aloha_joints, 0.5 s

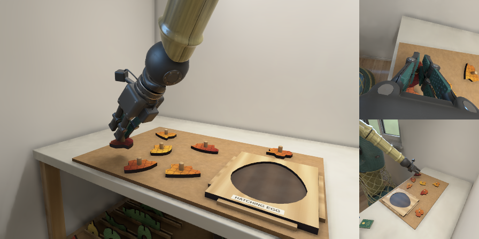R joints 130 12 32 109 44 -14 70, 715 115 96, 14 68 -72, 98 -21 0, 11. Torso joints 573. Camera 287 -280 256, 86 45 -23, 47 -88 3
[2.274, 0.204, 0.557, 1.908, 0.764, -0.243, 1.215, 0.10, 0.573]

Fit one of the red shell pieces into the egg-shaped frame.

[2.351, 0.263, 0.540, 2.035, 0.907, 0.031, 1.332, 0.00, 0.573]
